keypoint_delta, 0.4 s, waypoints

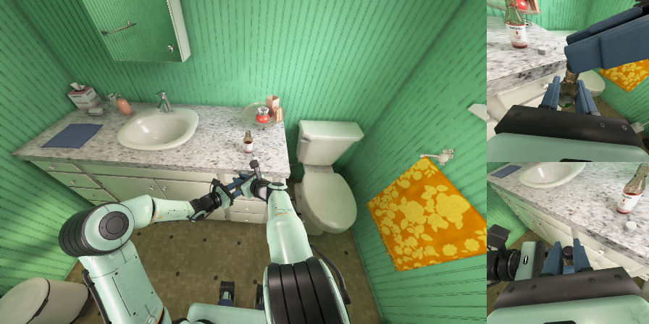R -19 557 397, -55 52 65, 76 0 65, 22. L -15 628 402, 73 27 62, 65 0 -76, 31. Camera 672, 0 75 66, 100 0 0

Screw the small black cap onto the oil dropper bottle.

R499503501518502514483502485 L499501501482498522522498475
